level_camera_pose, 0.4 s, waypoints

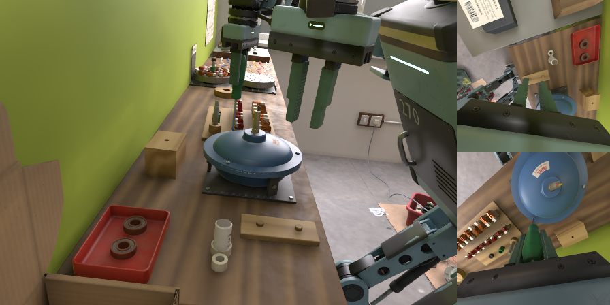R 37 179 812, 0 100 -1, -40 -1 -92, 27. L 109 129 416, -1 100 1, -84 -1 55, 22. Base. Camera 387, 4 42 91, 100 -9 0
R509545453500600499460499408027 L527532354499600501416499555022 B500500500

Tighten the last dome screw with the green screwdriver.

R510546454500600500402500479000 B499500500
